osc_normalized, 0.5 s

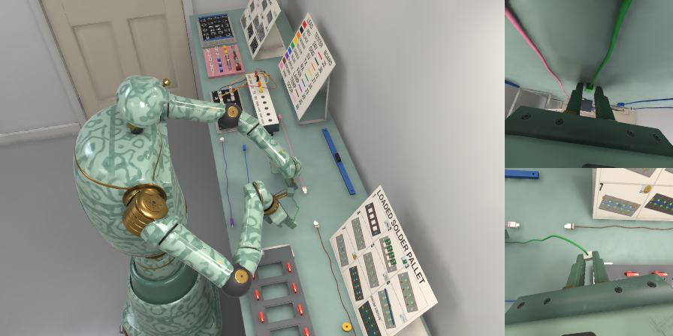R 499 -152 121, 54 -4 -84, 20 -97 17, 15. L 548 222 16, 1 74 -68, -100 1 0, 22. Base. Camera 259 -1106 1448, 9 68 -73, 98 -18 -5

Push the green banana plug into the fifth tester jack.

[0.000, 0.000, 0.000, 0.000, 0.000, 0.000, 1.00, 0.003, -0.008, -0.003, 0.004, -0.005, 0.000, 1.00, 0.000, 0.000, 0.000]
